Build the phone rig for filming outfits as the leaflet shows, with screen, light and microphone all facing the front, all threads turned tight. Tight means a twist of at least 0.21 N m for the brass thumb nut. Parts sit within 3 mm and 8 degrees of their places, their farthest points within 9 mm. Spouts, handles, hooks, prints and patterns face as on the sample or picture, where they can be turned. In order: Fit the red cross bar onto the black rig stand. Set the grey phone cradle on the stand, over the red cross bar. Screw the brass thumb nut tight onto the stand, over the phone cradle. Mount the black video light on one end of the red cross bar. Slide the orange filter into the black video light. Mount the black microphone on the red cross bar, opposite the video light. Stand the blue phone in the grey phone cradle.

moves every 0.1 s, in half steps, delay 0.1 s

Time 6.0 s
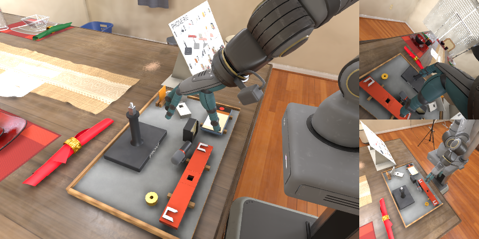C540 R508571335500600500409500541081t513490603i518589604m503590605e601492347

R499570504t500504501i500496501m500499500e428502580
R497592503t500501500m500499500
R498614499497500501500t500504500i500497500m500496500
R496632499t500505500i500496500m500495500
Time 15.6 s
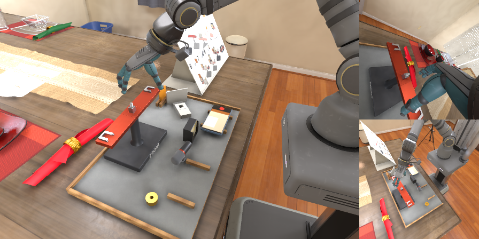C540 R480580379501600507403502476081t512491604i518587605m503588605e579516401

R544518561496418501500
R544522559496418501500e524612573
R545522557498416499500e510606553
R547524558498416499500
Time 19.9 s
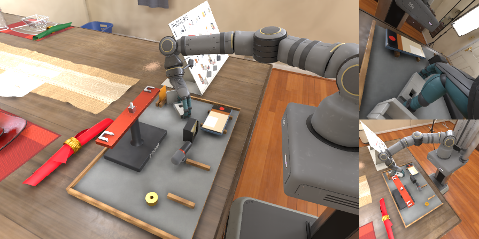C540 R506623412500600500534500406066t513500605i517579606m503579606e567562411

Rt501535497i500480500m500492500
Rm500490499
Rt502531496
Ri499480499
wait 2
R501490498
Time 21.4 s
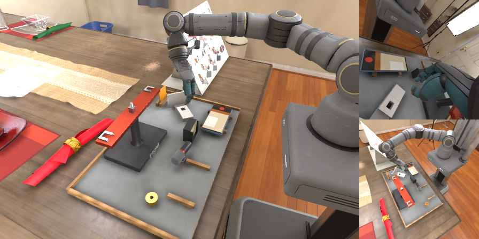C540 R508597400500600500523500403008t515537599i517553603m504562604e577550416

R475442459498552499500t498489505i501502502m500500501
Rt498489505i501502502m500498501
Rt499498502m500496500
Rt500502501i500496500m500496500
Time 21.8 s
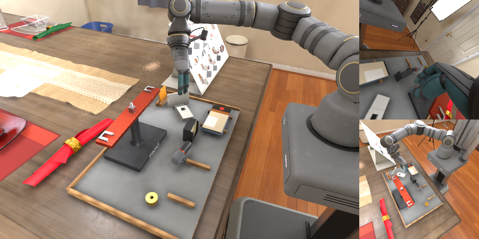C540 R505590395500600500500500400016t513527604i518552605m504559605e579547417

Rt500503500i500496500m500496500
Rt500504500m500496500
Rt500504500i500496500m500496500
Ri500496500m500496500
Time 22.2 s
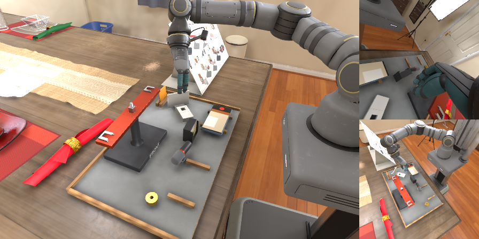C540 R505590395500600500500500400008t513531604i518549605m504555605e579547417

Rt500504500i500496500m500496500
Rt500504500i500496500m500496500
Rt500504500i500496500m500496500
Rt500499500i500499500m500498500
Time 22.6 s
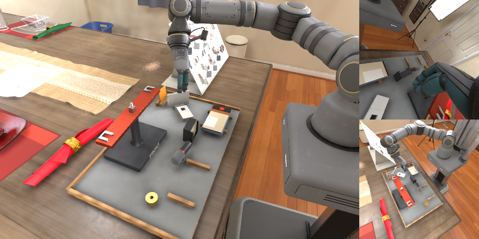C540 R505590395500600499500499400000t513535605i518545605m504550605e579548417

R501504504500496500500t500489500i500511500m500504500
R503510510502492501500t500484500i501516500m500511500
R503518514502490501500t500480500i499517500m500514500
R505520517502488501500t500480500i499519500m500515501
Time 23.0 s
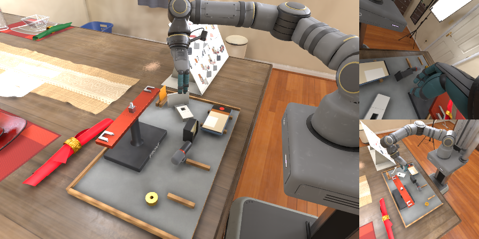C540 R505591396500600500504500400025t513521605i518558606m504559605e579548417

R505522517500486500500t500480500i499519500m500517501
R505522517502486501500t500481500i500520500m500520500
R505524517502486501500t500482499i500517499m500519499
R506524519503486499500
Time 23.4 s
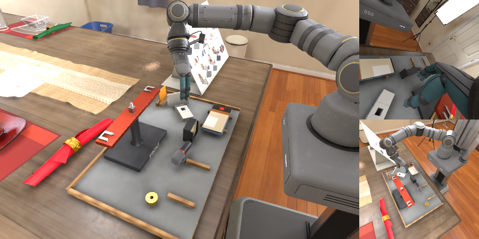C540 R506595399499600501511501401072t513497605i518582606m504581606e578550417

R506524519502486501500i500505499
R504522518502486501500
R504522518502486501500i500501500m500501500
R505522517500486500500
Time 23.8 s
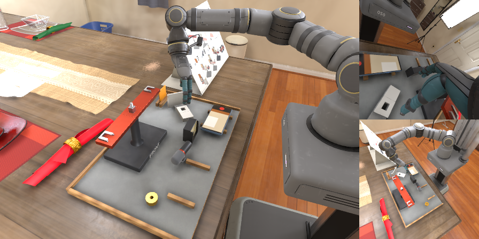C540 R506599402499600501519502402081t513491604i518587605m504587605e576551416

R505522517500486500500
R506522517502486501500
R506524519502486501500
R506524519502486501500
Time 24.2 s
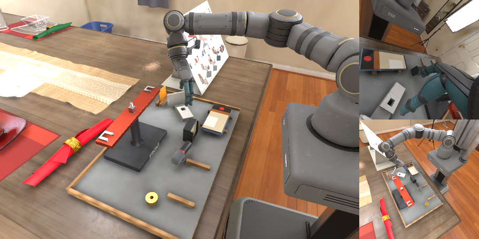C540 R507603405499600502527502404081t513491604i518587605m504587605e575553416

R505520517503486499500
R502516513503488499500
R501512509
R502510507500494500500
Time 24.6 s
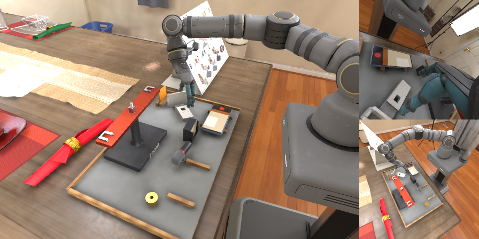C540 R508606407499600503533503406081t513491604i518587605m504587605e573554415

hold
R501502503
hold
hold
hold
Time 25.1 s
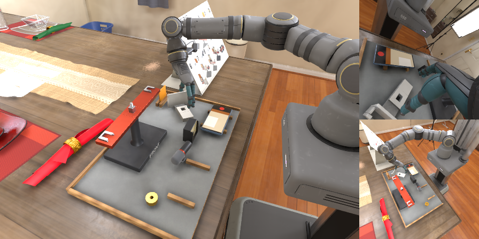C540 R508607408499600502535503406081t513491604i518587605m504587605e573554415

R500516500
R500536500
R500558500
R500570500e492536497
R499568502e491540497
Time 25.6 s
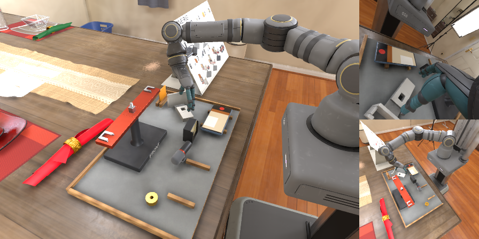C540 R508613408499600502535502406081t513491604i518587605m504587605e572557414

R500558500
R500538500
R500518500500500500500
hold
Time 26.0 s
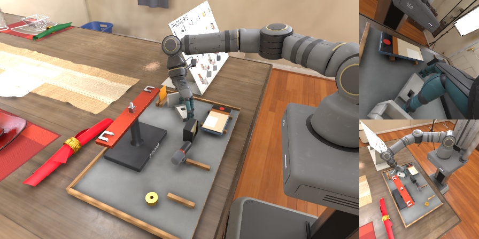C540 R508622408499600502535502406081t513491604i518587605m504587605e572562414

hold
hold
R500502500t500505500i500497500m500497500
R500506500t500507500i500495500m500495500
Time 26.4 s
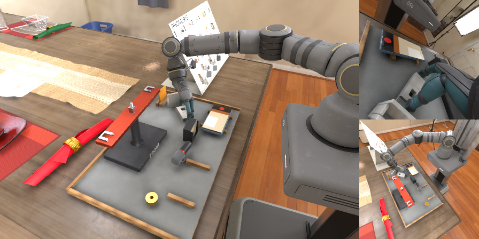C540 R508622408499600502535502406079t513494604i518585605m504586605e572562414

Rt500507500i500495500m500495500
R500504500t500506500i500495500m500494500
Rt500507500i500494500m500495500
Rt500507500i500494500m500495500
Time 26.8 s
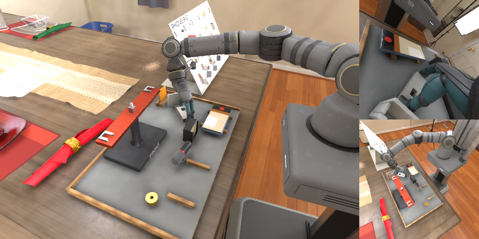C540 R508623408499600502535502406067t513500604i518580605m504580605e571562414

Rt500506501i500497501m500498501
Rt500518500i500489501m500495500
Rt501529498i500481501m500490500
Rt502533496i500478500m500489499
Rt502533496i499478499m500488499
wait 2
R500482500
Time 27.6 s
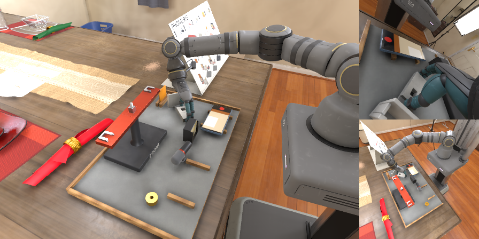C540 R508623408499600502535503406064t513502605i517578605m504579605e572562414

R500460500
R498426499500502500500
R495396496500506500500
R489372490500518500500e509448505
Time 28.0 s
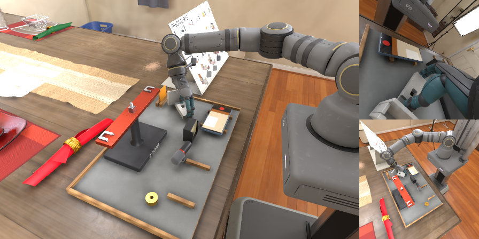C540 R508616408499600502534502406064t513502605i517578605m504579605e572557414

R482358480500532500500
R472366473500548500500
R464384465500562500500
R457414461498572499500
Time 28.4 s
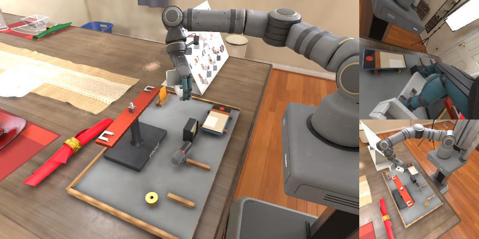C540 R504594405500600503516503401064t513502605i517578605m504579605e575548415

R452438457498578499500
R452460457498580499500e530474507
R452472457499580502500e530472507
R452478457499580502500e526470503
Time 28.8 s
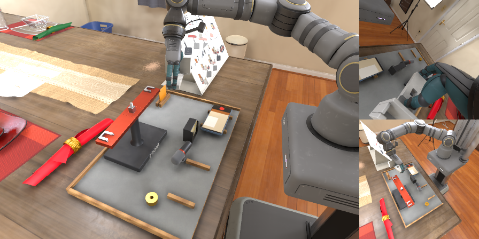C540 R496584397502600503468503405064t513502605i517578605m504579605e578543416

R452478457499580502500e522460497
R452480457499580502500e516452491
R452480457499580502500e510444484
R452482457499580502500
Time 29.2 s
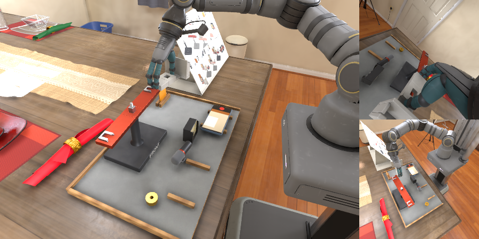C540 R489581391502600502434503425064t513502605i517578605m504579605e581535414

R452480457499580502500
R450480456499580502500
R451480454500580500500
R452482457500580500500
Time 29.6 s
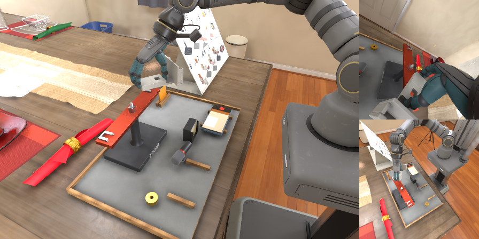C540 R481578384503600501408503462064t513502605i517578605m504579605e579522407

R453482455500580500500
R452484457499580502500e455442407
R451486459499578502500
R456496463499570502500
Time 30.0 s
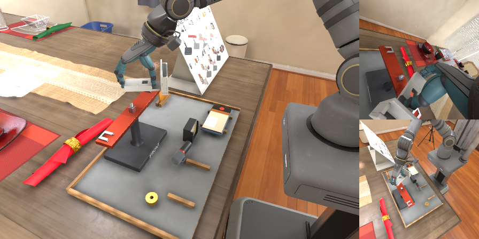C540 R473576377504600500400504505064t513502605i517578605m504579605e572511392

R462504469501560503500
R474516478501544503500
R486524486499528502500
R494522493
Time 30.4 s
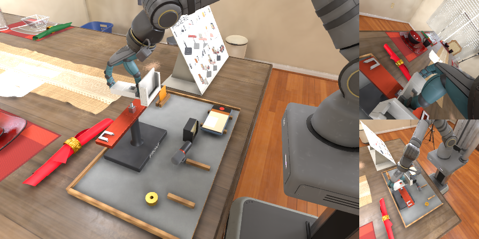C540 R467577372503600499407503537064t513502605i517578605m504579605e565511383

R498516499500506500500
hold
R500502500500502500500
hold
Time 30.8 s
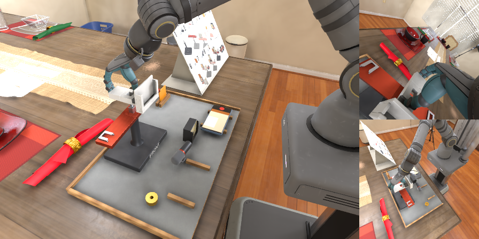C540 R467580371503600499409503541064t513502605i517578605m504579605e564511382

hold
hold
R499510502
R501520503499500497500
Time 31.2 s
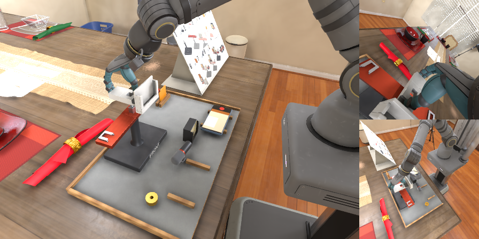C540 R467580371503600499409503541064t513502605i517578605m504579605e564511382

R501528503
R500530500
R500528500
R500524500500498500500
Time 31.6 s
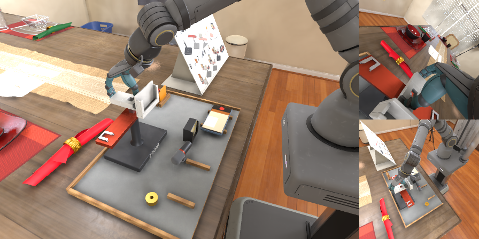C540 R467585371504600498409504541064t513502605i517578605m504579605e563513382

R499520502500496500500
R499518502500494500500
R500516500
R502512501500496500500
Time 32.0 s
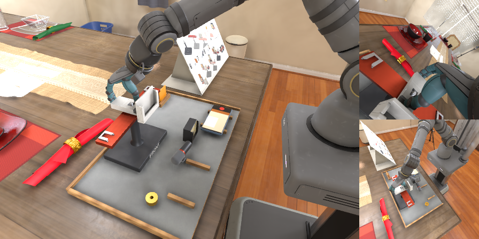C540 R467588371504600498408504539064t513502605i517578605m504579605e562514383

R502508501
R500506500500498500500
R500504500
hold
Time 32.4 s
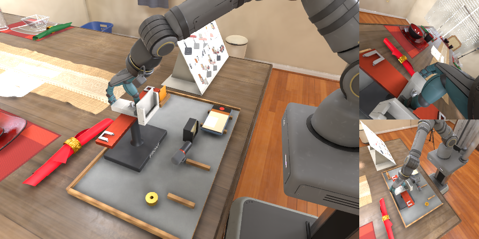C540 R467589371504600499407504538064t513502605i517578605m503579605e562514383

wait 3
R499500502t501517500i500489501m500494500
R499498502t501500500i500499500m500499500
Rt500499500i500501500m500501500
R502494501t500499500i500502500m500502500
R502480501t500499500i500502500m500503500
R502460501t500498500i500502500m500503500e511492506
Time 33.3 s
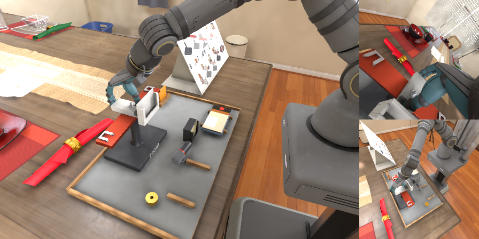C540 R467588371504600499407504537070t513499604i517581605m503582605e562514383

R499436502t500492499i500505500m500507500
R500418500t500493500m500505500
R500418500i500503500m500503500
R502432501
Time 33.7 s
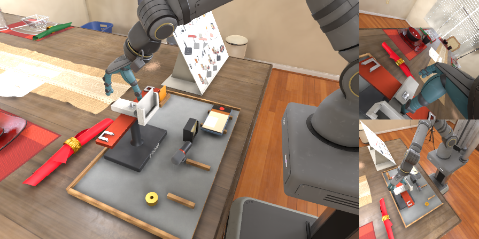C540 R467577371504600499407504538081t513491604i517586605m503587605e565511383

R501458503t500501500
hold
hold
hold
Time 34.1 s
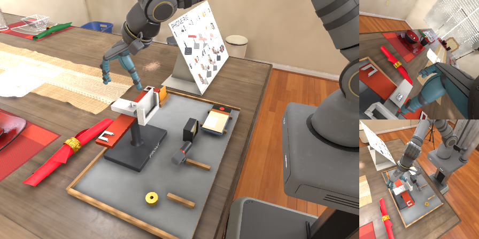C540 R467572371504600498407504538081t513492604i517586605m503587605e566510383

R500498500
hold
R501492498500496500500t500508501i500496500m500495500
R502478494500492500500t500514501i500490500m500489500
R509470482499482502500t500513500i500489500m500488500
R516474463499466502500t500509500i500490500m500489500
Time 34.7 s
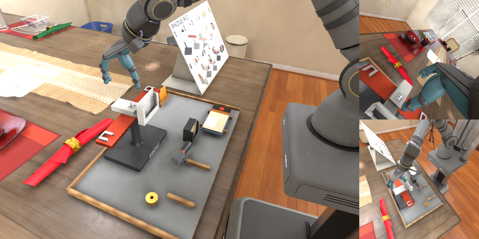C540 R467570370504600499406504535065t513502605i517579606m503580605e566509383

R525488443499448502500t500506500i500496500m500497500e521498523
R531506428499432502500t499502500i500499500m500499500
R536520419499422502500t500504500i500499500m500499500
R538528414499418502500t500513499i500493500m500495500
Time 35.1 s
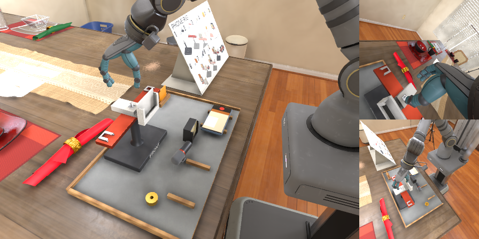C540 R471569361503600500400503507052t513509605i517573606m503573605e570510387

R539532410499416502500t500499500i501499500m500498500
R537532409499414502500i501500500m500499500
R537532409499414502500e473564545
R537534409499414502500
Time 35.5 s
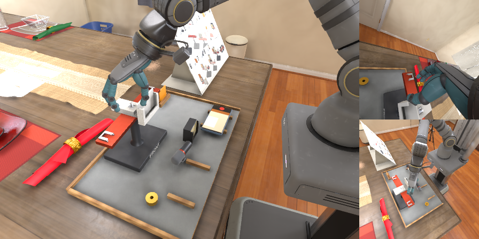C540 R477574346502600501408502460048t513510605i518571606m503571605e568516394

R539544412497416501500
R538560414497418501500
R533588422497426501500
R526620435497438501500e450594503
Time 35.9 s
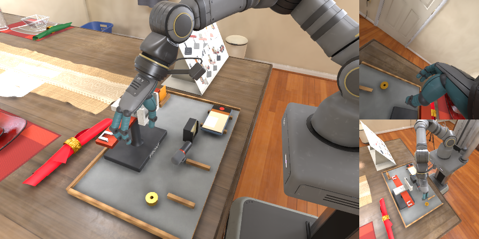C540 R483582332501600501437501423050t513508605i518571606m503571605e560529397

R519642454497454501500e454594498
R515646471497472501500e465586498
R507628486499484502500e474566495
R505596493e484548496
